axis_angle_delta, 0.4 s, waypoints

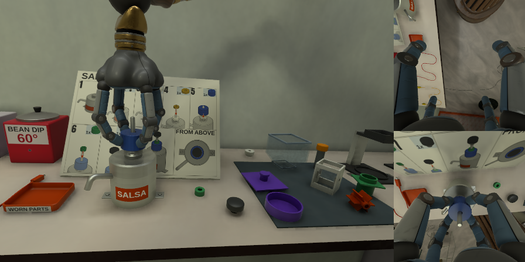R 548 127 917, 0 0 -100, -96 -27 0, 47, tips 0 -32 178, 34 0 178, 1 34 178, -33 1 178. L 338 480 1086, 8 -3 -100, -91 -40 -6, 195, tips 0 110 179, 110 0 179, 0 -110 179, -110 0 179. Base. Camera 103 217 1062, 83 -48 -28, -48 -87 7

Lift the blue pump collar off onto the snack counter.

right position: 0.0 0.0 0.3; rotation: 0.00 0.01 1.00 43.2; gripper: 3.2; thumb: 0.0 2.9 -1.7; index: -4.2 0.0 -2.7; middle: 0.0 -4.4 -2.8; ring: 4.1 0.1 -2.7
left position: 0.0 0.0 0.0
base: 0.0 0.0 0.0
